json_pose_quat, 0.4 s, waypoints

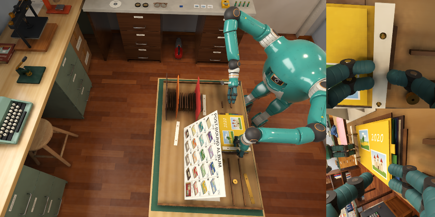R 497 5 900, 42 76 -50, -24 -44 -86, 20, tips 0 -19 145, 12 18 147, -12 18 147. L 640 268 855, 0 0 -100, 48 87 0, 14, tips 0 16 130, 12 -15 131, -12 -15 131. Base. Camera 1189 388 2002, -21 -43 -88, -89 45 0
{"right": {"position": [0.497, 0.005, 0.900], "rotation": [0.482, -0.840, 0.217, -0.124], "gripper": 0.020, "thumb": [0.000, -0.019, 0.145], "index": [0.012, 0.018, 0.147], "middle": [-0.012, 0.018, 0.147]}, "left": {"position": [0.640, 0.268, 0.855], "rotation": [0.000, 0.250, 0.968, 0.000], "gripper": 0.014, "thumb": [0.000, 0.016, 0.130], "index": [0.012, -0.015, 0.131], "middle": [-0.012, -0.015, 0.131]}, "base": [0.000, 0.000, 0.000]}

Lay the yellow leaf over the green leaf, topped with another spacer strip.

{"right": {"gripper": 0.021, "thumb": [0.000, -0.018, 0.146], "middle": [-0.012, 0.019, 0.147]}, "left": {"position": [0.640, 0.268, 0.842], "rotation": [-0.003, 0.250, 0.968, 0.002], "gripper": 0.000, "thumb": [0.000, 0.013, 0.128], "index": [0.012, -0.012, 0.129], "middle": [-0.012, -0.012, 0.130]}}
